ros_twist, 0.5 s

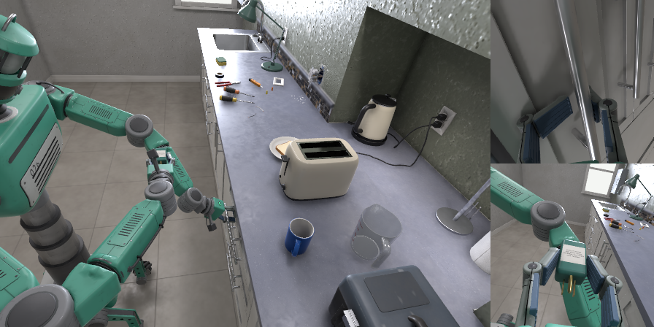R 456 -33 1118, -6 99 -15, 100 5 -5, 36. L 717 -58 801, 81 0 -58, -58 -1 -81, 25. Base. Camera 547 -754 1701, 20 74 -65, 98 -19 8

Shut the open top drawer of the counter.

right_twist: {linear: {x: 0.000, y: 0.000, z: 0.000}, angular: {x: 0.00, y: 0.00, z: 0.00}}
right_gripper: {position: 0.022}
left_twist: {linear: {x: 0.019, y: 0.002, z: 0.000}, angular: {x: 0.00, y: 0.00, z: 0.00}}
left_gripper: {position: 0.021}
cmd_vel: {linear: {x: 0.000, y: 0.000}, angular: {z: 0.000}}
